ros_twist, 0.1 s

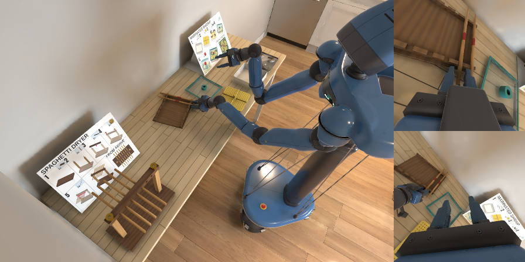R 611 -269 318, 81 -8 -57, 40 -63 66, 44. L 721 -162 28, 74 -26 -62, -3 -94 35, 26. Base. Camera 468 904 1234, 12 -58 -81, -97 -25 4

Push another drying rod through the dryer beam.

right_twist: {linear: {x: 0.000, y: 0.000, z: 0.000}, angular: {x: 0.00, y: 0.00, z: 0.00}}
right_gripper: {position: 0.044}
left_twist: {linear: {x: 0.000, y: 0.000, z: 0.000}, angular: {x: 0.00, y: 0.00, z: 0.00}}
left_gripper: {position: 0.000}
cmd_vel: {linear: {x: 0.000, y: 0.000}, angular: {z: 0.00}}
